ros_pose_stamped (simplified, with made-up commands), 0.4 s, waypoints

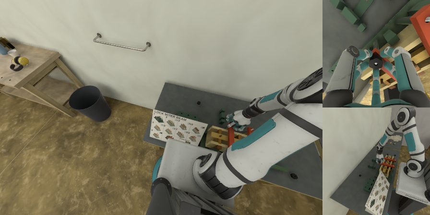R 441 -208 204, -1 1 -100, -99 14 1, 42, tips 0 -29 146, 27 -9 146, 17 23 145, -17 23 146, -27 -9 146. Base. Camera 6 205 950, 48 15 -86, 29 -96 0
pose: {position: {x: 0.4415, y: -0.2082, z: 0.2043}, orientation: {x: 0.655, y: -0.756, z: -0.007, w: 0.002}}
gripper: {position: 0.0418}
thumb: {thumb_x: 0.0000, thumb_y: -0.0288, thumb_z: 0.1457}
index: {index_x: 0.0274, index_y: -0.0088, index_z: 0.1457}
middle: {middle_x: 0.0168, middle_y: 0.0235, middle_z: 0.1455}
ring: {ring_x: -0.0174, ring_y: 0.0232, ring_z: 0.1455}
little: {little_x: -0.0272, little_y: -0.0093, little_z: 0.1459}
base: {forward: 0.0000, left: 0.0000, turn_left: 0.000}

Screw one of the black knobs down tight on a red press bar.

pose: {position: {x: 0.4421, y: -0.2077, z: 0.2072}, orientation: {x: 0.897, y: -0.442, z: -0.006, w: -0.003}}
gripper: {position: 0.0447}
thumb: {thumb_x: 0.0000, thumb_y: -0.0305, thumb_z: 0.1468}
index: {index_x: 0.0294, index_y: -0.0098, index_z: 0.1467}
middle: {middle_x: 0.0176, middle_y: 0.0247, middle_z: 0.1466}
ring: {ring_x: -0.0174, ring_y: 0.0246, ring_z: 0.1466}
little: {little_x: -0.0284, little_y: -0.0093, little_z: 0.1470}
